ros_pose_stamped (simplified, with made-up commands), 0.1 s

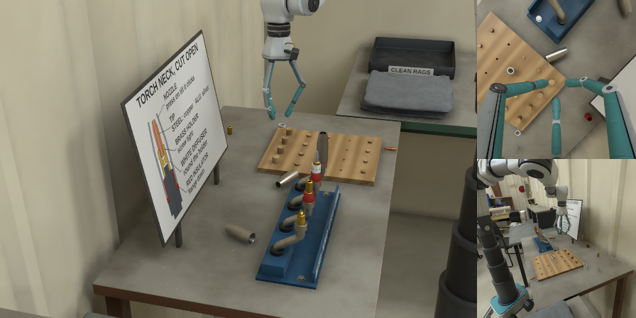R 388 -402 176, 5 13 -99, 95 -30 0, 35, tips 0 -24 199, 21 12 200, -21 12 199. Base. Camera 831 1052 869, -20 -86 -48, -97 24 -2
pose: {position: {x: 0.3880, y: -0.4023, z: 0.1756}, orientation: {x: -0.806, y: -0.588, z: -0.059, w: 0.041}}
gripper: {position: 0.0349}
thumb: {thumb_x: 0.0000, thumb_y: -0.0239, thumb_z: 0.1995}
index: {index_x: 0.0205, index_y: 0.0119, index_z: 0.1998}
middle: {middle_x: -0.0207, middle_y: 0.0119, middle_z: 0.1995}
base: {forward: 0.0000, left: 0.0000, turn_left: 0.000}

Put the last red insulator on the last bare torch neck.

pose: {position: {x: 0.3848, y: -0.4743, z: 0.1603}, orientation: {x: -0.758, y: -0.646, z: -0.074, w: 0.041}}
gripper: {position: 0.0351}
thumb: {thumb_x: 0.0000, thumb_y: -0.0238, thumb_z: 0.1995}
index: {index_x: 0.0204, index_y: 0.0119, index_z: 0.1998}
middle: {middle_x: -0.0206, middle_y: 0.0118, middle_z: 0.1995}
base: {forward: 0.0001, left: 0.0001, turn_left: 0.000}
